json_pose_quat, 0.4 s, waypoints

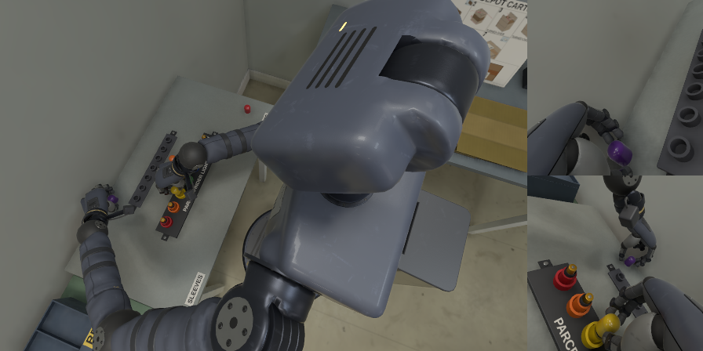R 467 47 936, 0 0 -100, 82 58 0, 16, tips 15 34 123, 24 67 125, 5 63 124, -10 42 56, -22 41 51. L 667 169 882, 21 -15 -97, -79 56 -26, 36, tips 15 -21 124, 24 -72 125, 6 -72 125, -10 -40 66, -22 -39 60. Base. Camera 96 153 1777, 14 -31 -94, -90 -44 0
{"right": {"position": [0.467, 0.047, 0.936], "rotation": [0.000, 0.461, 0.888, 0.002], "gripper": 0.016, "thumb": [0.015, 0.034, 0.123], "index": [0.024, 0.067, 0.125], "middle": [0.005, 0.063, 0.124], "ring": [-0.010, 0.042, 0.056], "little": [-0.022, 0.041, 0.051]}, "left": {"position": [0.667, 0.169, 0.882], "rotation": [0.060, -0.457, 0.880, -0.114], "gripper": 0.036, "thumb": [0.015, -0.021, 0.124], "index": [0.024, -0.072, 0.125], "middle": [0.006, -0.072, 0.125], "ring": [-0.010, -0.040, 0.066], "little": [-0.022, -0.039, 0.060]}, "base": [0.000, 0.000, 0.000]}

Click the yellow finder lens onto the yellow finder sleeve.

{"right": {"position": [0.467, 0.047, 0.934], "rotation": [-0.001, 0.466, 0.885, 0.001], "gripper": 0.024, "thumb": [0.015, 0.030, 0.123], "index": [0.024, 0.070, 0.126], "middle": [0.005, 0.068, 0.125], "little": [-0.021, 0.040, 0.052]}, "left": {"position": [0.668, 0.169, 0.881], "gripper": 0.037, "little": [-0.021, -0.040, 0.059]}, "base": [0.000, 0.000, 0.001]}
